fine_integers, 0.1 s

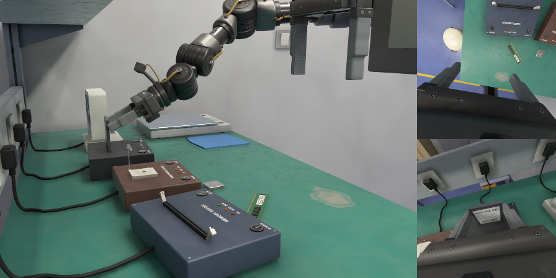R 828 -287 120, 88 -5 -47, -5 -100 0, 69. L 600 228 269, 0 0 -100, 0 -100 0, 110. Camera 945 666 294, -36 -91 -23, -93 37 -1
82808,-28686,11974,26632,-669,16077,6879,60038,22807,26895,31413,-6,-8,11000

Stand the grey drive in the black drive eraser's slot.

82830,-28689,11346,26626,-667,16089,6000,60012,22817,26904,31413,-6,-3,11000
